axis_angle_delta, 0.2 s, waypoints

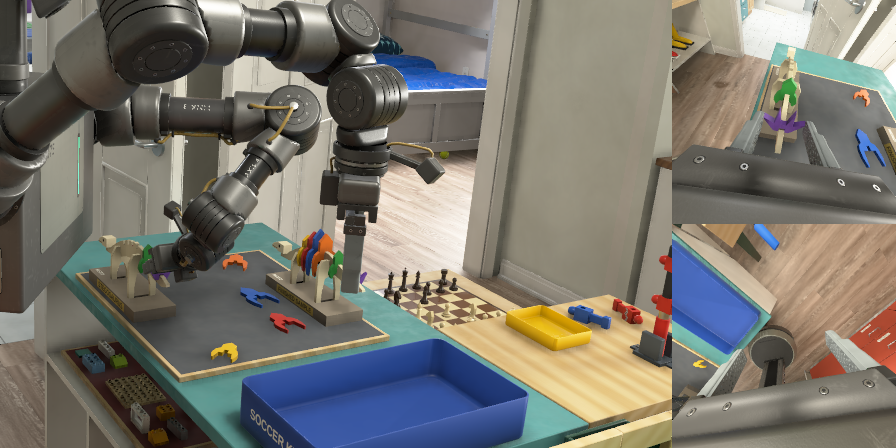R 566 -264 1164, 0 0 -100, 0 -100 0, 110. L 218 369 897, -49 71 -50, 82 57 0, 55. Camera 549 -1401 1577, 0 95 -30, 100 3 9

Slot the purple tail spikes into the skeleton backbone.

left position: 0.0 0.0 -0.5; rotation: -0.79 -0.37 -0.49 0.1; gripper: 4.4
